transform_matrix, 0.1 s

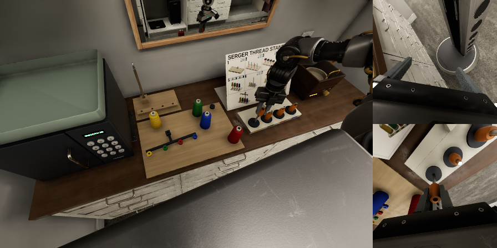R 403 -529 1026, -14 9 -99, -52 -85 -1, 24. L 123 201 909, -9 -66 -75, -57 65 -51, 110. Base. Head -22 57. Camera 115 -26 1620, 50 -20 -84, -37 -93 0
right matrix: 0.842 -0.520 -0.143 0.403 -0.511 -0.854 0.094 -0.529 -0.171 -0.005 -0.985 1.026; gripper: 0.024
left matrix: -0.817 -0.571 -0.086 0.123 -0.382 0.646 -0.661 0.201 0.433 -0.507 -0.745 0.909; gripper: 0.110
base: 0.000 0.000 0.000
head: -0.383 0.997

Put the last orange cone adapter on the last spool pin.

right matrix: 0.842 -0.520 -0.143 0.403 -0.512 -0.854 0.094 -0.528 -0.171 -0.006 -0.985 1.019; gripper: 0.000
left matrix: -0.817 -0.571 -0.086 0.123 -0.381 0.646 -0.661 0.202 0.433 -0.507 -0.745 0.910
head: -0.381 0.997
